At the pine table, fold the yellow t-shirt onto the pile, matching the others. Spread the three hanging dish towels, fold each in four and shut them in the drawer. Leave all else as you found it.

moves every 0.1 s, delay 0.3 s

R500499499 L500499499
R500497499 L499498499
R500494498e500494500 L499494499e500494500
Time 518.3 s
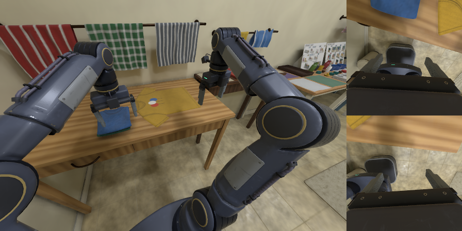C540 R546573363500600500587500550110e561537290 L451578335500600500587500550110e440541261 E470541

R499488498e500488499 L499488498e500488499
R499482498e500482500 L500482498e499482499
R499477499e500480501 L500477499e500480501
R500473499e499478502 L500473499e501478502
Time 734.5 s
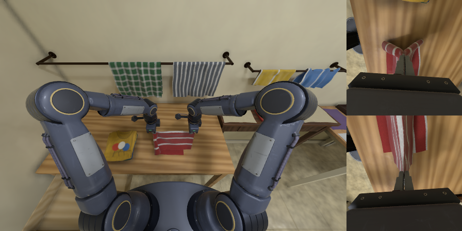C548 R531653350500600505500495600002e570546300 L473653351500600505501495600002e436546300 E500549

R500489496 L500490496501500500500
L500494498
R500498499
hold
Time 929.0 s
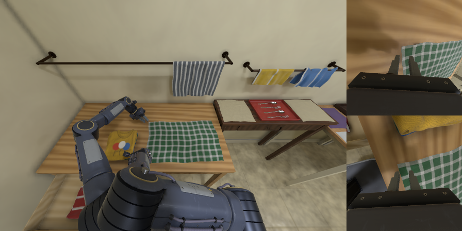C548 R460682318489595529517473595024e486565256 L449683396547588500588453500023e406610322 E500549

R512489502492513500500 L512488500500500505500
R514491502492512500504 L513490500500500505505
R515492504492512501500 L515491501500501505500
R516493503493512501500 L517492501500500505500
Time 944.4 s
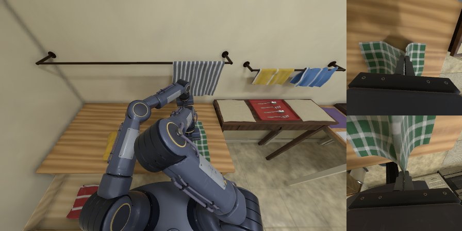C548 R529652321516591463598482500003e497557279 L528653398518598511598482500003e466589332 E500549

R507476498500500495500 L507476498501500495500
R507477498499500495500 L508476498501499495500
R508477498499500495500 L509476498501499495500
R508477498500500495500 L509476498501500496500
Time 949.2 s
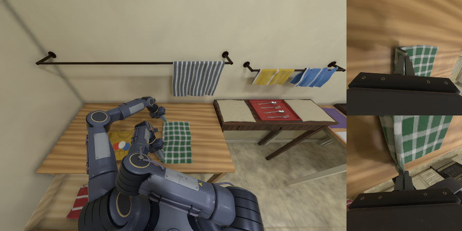C548 R485680319541583462590456500003e476592274 L485680397544589509590456500003e420603329 E500549

R483511500500500499500 L483511500
R484509499500500499500 L485508500
R489506499 L489505499
R493504499 L492504498500500499500e494508497
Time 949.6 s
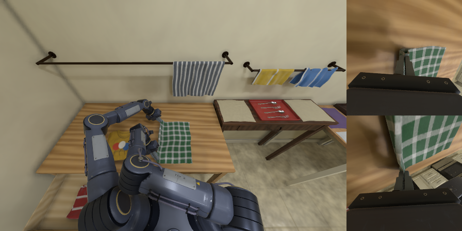C548 R477685320542583463589454500003e475599276 L477686397546589509589454500003e415607327 E500549

R497502499500500500500 L496502499e496508498
R499500499
hold
hold
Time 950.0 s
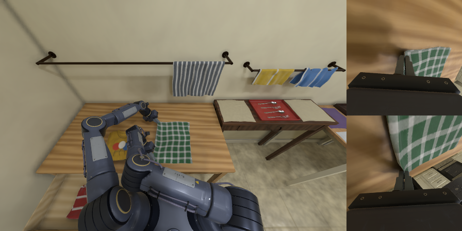C548 R472688320543582463588453500003e475602278 L472689397547588509588453500003e412610326 E500549

hold
hold
hold
R502499499 L502499499
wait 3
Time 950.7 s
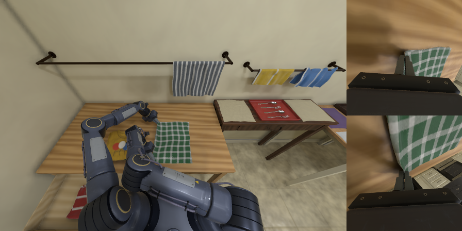C548 R471688320543582462588453500003e475603278 L472689397547588509588453500003e412611326 E500549

R501500499500500500510 L501499499501500500507
R501500499500500500508
R501499499 L500498500
hold
L501498499
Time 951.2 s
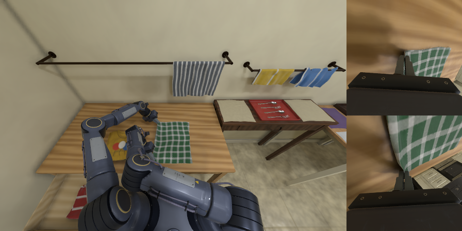C548 R472688320543582463588453500003e475603278 L472689397547588509588453500003e412611326 E500549

hold
R500499499500500500510 L501499499500500500511
hold
hold
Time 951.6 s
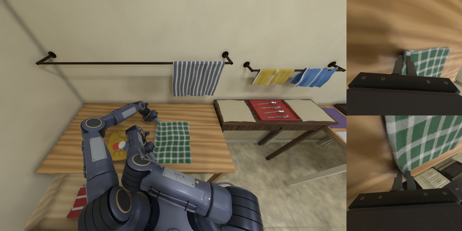C548 R472688319543582462588453500011e475603278 L472689397547588509588453500009e412610326 E500549

hold
R500498499 L500498499500500501500
R497493499501500503500 L496493499499500502500
R494487499502499506505 L493487499499501504505
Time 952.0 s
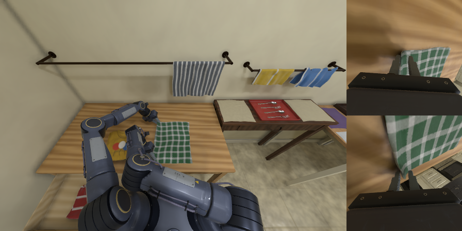C548 R471688319543582462588453500021e475603278 L472689397547588509588453500020e412610326 E500549

R491481499502499509500e501481490 L490481499498501507500
R491478499502498510500 L490479499498501508507
R496481499502495510500 L493483499497497507500
R502486500502491509504 L498488497496493505504
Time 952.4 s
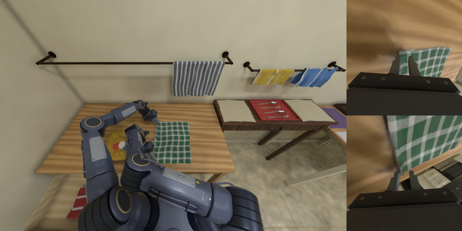C548 R470686319540584464590457500026e475600277 L470686397545589508589455500020e412608326 E500549

R507489501501488508500 L501491496496491503500
R511489502501487507500 L502492495496490503500
R514490502501487507500 L502492494496489503500
R517491503501487507504 L503493492496490503503
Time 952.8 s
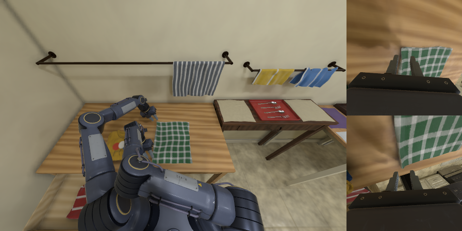C548 R468678320531590468595470505030e476591272 L467680397536593506593464505030e415601326 E500549

R520492504501487508500e506483495 L503494491496490503500
R522493505501487508500 L504495491496490503500
R523493505501488507500 L503495490496490503500
R524494506501487507503 L503495489496490503504e501492498
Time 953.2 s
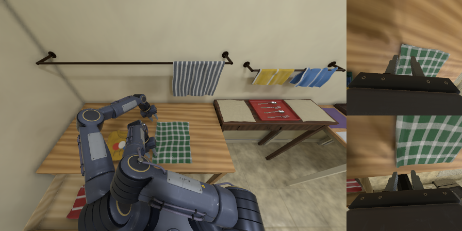C548 R473675321526593475595479523034e478582270 L467677395531595505592468521033e416596326 E500549

R524495507501487507500 L503496489496490502500
R525496507501487507500 L502496489496490502500
R525496507501487507500 L502497488495490503500
R524497507501488507504e513484510 L503497489496490503503
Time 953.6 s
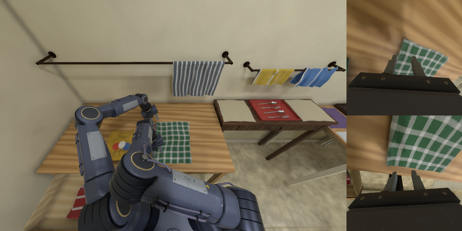C548 R482672324520596480591489540037e481575269 L469675391527596504590474536037e417591325 E500549

R523497508502487507500e514486511 L502498489496489503500
R521499509502487507500e514487513 L501499489496489502500
R521500510502487506500 L501499489497488502500
R522500511502486504500 L501499489497487501500
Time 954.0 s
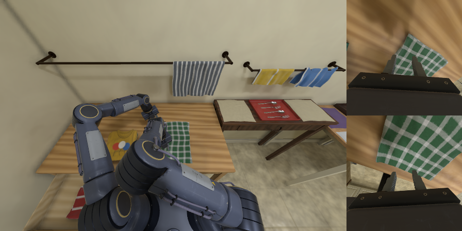C548 R492671327513598484583498556041e487567273 L469674387523597501584479550040e418587324 E500549

R522501513502486503500 L502501487497486501500
R522501515502486503500 L501501487497486501503
R523502518502486504500 L501501487498486501500
R524503519503486504503e517496523 L501502487498486500500
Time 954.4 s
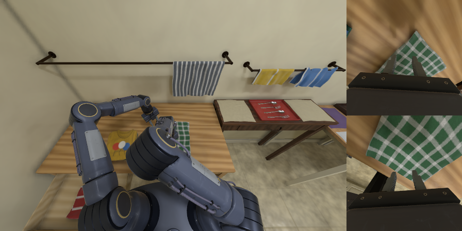C548 R500671331507599489570503571041e493561278 L469674383520598500574484565040e418583323 E500549

R524504520503486504500 L501502486497486500500
R523505520503486503500 L501503486497487500500
R523505521503486503500 L501503486497487501500e500495497
R522506520502486504500 L501504486497486501500e500496497
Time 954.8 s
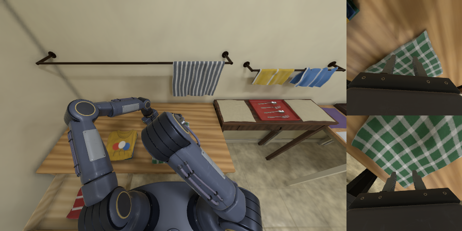C548 R509672339504600493554504584041e500559287 L469675378519598501559487580043e418579321 E500549

R521506519502486504500 L501504485497486501500
R519507518503486504500 L501505485498486501500
R517508517503486504500 L501505484498486501500
R516508515503486504500 L500506484497486500500
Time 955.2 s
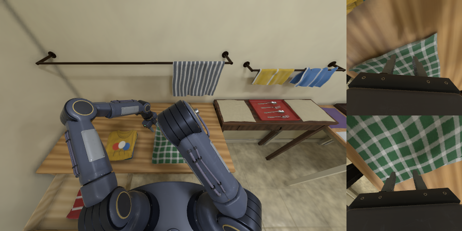C548 R518674348500600496536503593044e509558297 L469677372519598500543492590043e419576320 E500549

R514510512502487503500 L500507485497487500500
R511512509502489503500 L500508486497487500500
R508515507501492503500 L501511486498487500500
R507516506501494503500e510512516 L501513487498488500500
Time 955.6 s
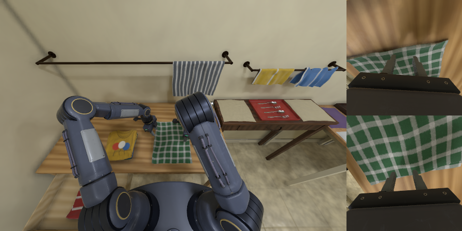C548 R525678355494600499516502599044e519558306 L469679366518598500523495597043e420573318 E500549

R504514503501496502500e505511512 L500511490498492501500
R503511501501497501500e505508509 L500507493499494500500
L501503496
L501501498500499500500
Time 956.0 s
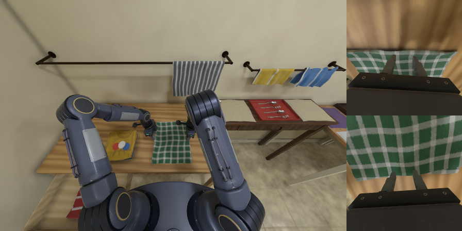C548 R529683359491600500504500600044e526562313 L469683361518598500507498600043e421572318 E500549

hold
hold
L500499499
hold
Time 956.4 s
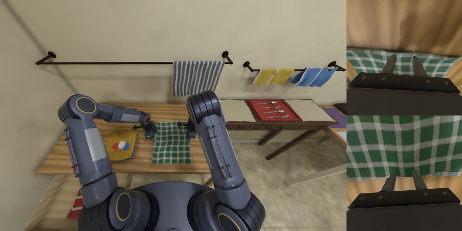C548 R530687359489599500500500600044e527564315 L470686359518598500500500600043e422572319 E500549

hold
L499499499
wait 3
R500501500
R500503500 L501500499
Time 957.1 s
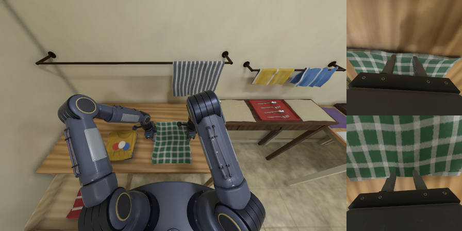C548 R530687359489599500500500600044e527564315 L469686359517598500500500600043e422572319 E500549

R500504500500500499500
R501505500
R501506500500500499500
R501507500500500499500
R500506501500500498500
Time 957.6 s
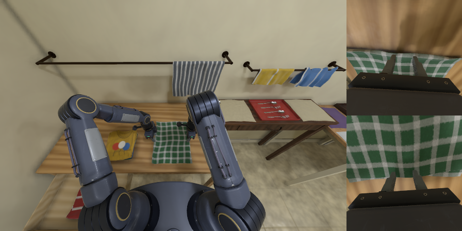C548 R530688360490599500500500600044e527565316 L469686359517598500500500600043e422572319 E500549

R500505500
R500504500
hold
R499501500
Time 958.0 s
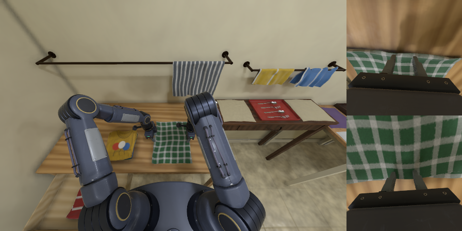C548 R530691360492600500500500600044e525567317 L469686359517598500500500600043e422572319 E500549

R497500499
R496500499
R496500499
R497500499
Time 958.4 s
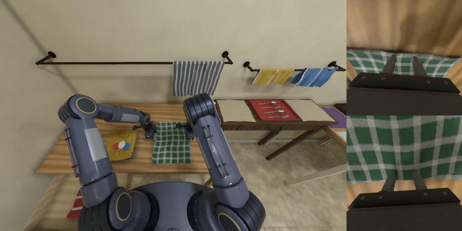C548 R530692360493600500500500600044e525568318 L469686359517598500500500600043e422572319 E500549

R496500499
R496500499
R496500499
R497500499
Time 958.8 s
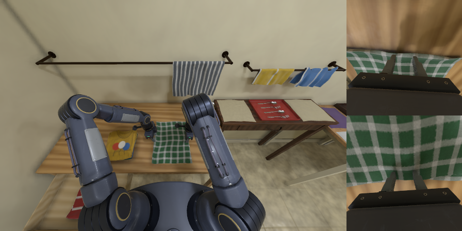C548 R528692360493600500500500600044e524568317 L469686359517598500500500600043e422572319 E500549

R497500499
R498498499
R499495499500500501500
R501492499500500502500
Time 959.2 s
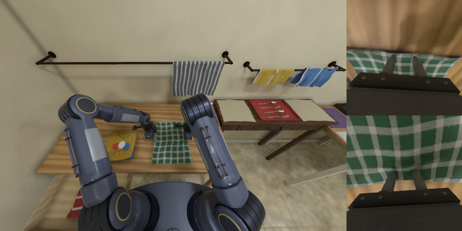C548 R526692360493600500500500600044e523568317 L469686359517598500500500600043e422572319 E500549

R502491499500500503500
R503493499500500504500
R505496499501500504500
R507498499501500505500
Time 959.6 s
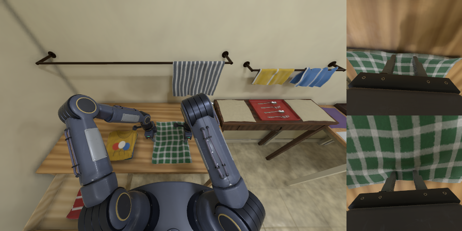C548 R526690360491600500500500600044e524567316 L469686359517598500500500600043e422572319 E500549

R509498498500500505500
R512498497500500505500
R512499497500500504500e516499504
R509499498500500503500
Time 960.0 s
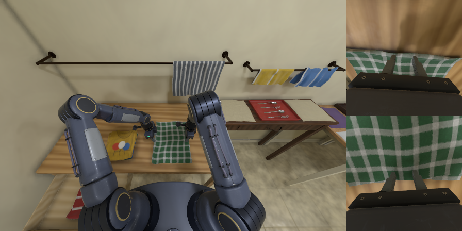C548 R527689360486599501500499600044e530565317 L469686359517598500500500600043e422572319 E500549

R507499498
R504499498500500501500
hold
hold
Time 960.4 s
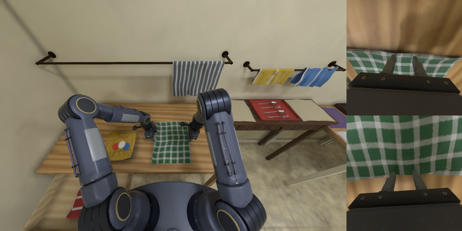C548 R531688359480598500500500600044e536564319 L469686359517598500500500600043e422572319 E500549

hold
R500501499 L500501499
R500502499 L500502499
R500504499 L500505498
R499504499 L500506498
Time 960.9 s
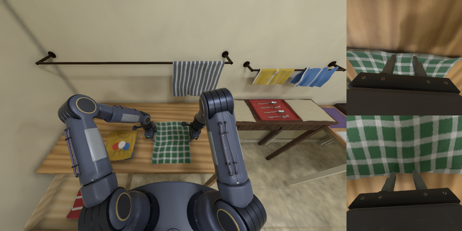C548 R532688359479598500500500600044e538564319 L469686359517598500500500600043e422572319 E500549

R499505499 L500507498
R499505499 L500507499e498508504
R499505499 L500507498
R499504499 L499507498
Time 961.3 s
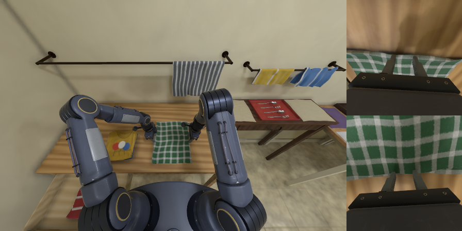C548 R532690359479598500501500600044e538565320 L469688359517598500500500600043e422573320 E500549

R499503499 L499505498
R500502499 L500503499
R500502498
hold
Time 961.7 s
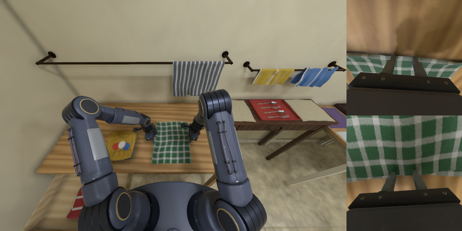C548 R532692359479598500500500600044e538566321 L469691359517598500500500600043e422575321 E500549

hold
R500502498500500500493 L500500499500500500494
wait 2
R500502499500500500504
R500502499
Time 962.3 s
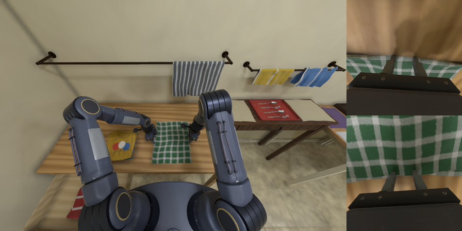C548 R532692359479598501501499600044e538566321 L469692359517598500500500600043e422576321 E500549

hold
R500502499500499500493 L501500499500500500493
hold
hold
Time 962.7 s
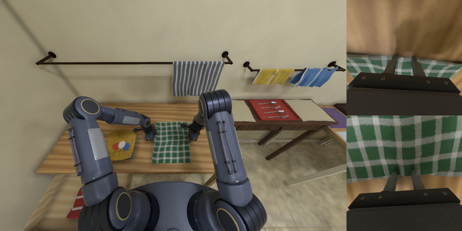C548 R532692359479598501501499600037e538566321 L469692359517598500500500600037e422576321 E500549

R500502498500500500504
hold
R500502498500500500493 L500500500500500500493
hold
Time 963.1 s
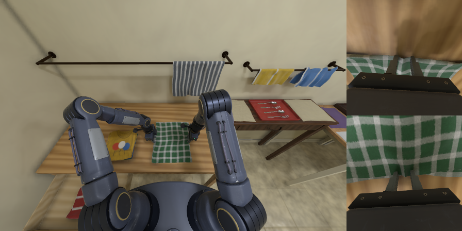C548 R531692359479598501500499600030e538566321 L469692359517598500500500600030e422576321 E500549

hold
hold
hold
hold
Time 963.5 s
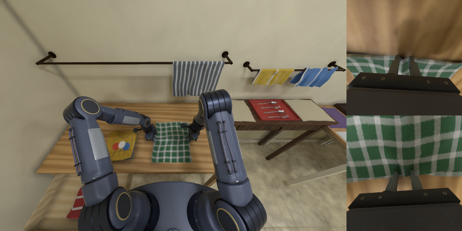C548 R531692359479598501500499600031e538566321 L469692359518598500500500600023e422576321 E500549

R501502499500500500493 L501500499500500500493
hold
hold
L500500499501500500504
